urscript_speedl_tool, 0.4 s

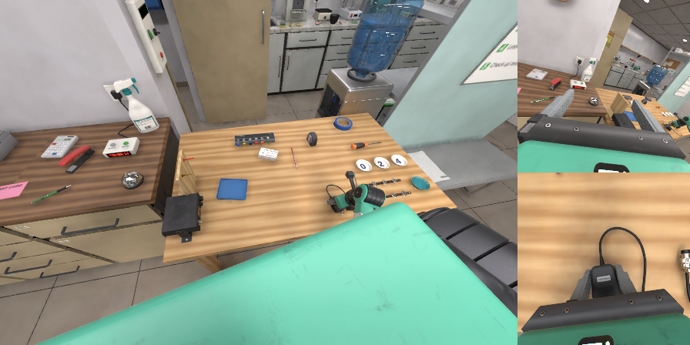R 348 710 379, -14 91 40, 94 0 34, 45. L -682 309 9, 22 7 97, 96 -21 -21, 110. Base. Head -20 53. Camera 1531, 0 80 60, 100 0 0

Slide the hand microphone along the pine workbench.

speedl(in_tool([0.004, -0.067, 0.002, 0.24, 0.01, -0.49]), a=5) # right
rq_move(157) # right
speedl(in_tool([0.000, 0.000, 0.000, 0.00, 0.00, 0.00]), a=5) # left
rq_move(0) # left
set_base([0.000, 0.000, 0.000])
set_head([0.00, 0.00])
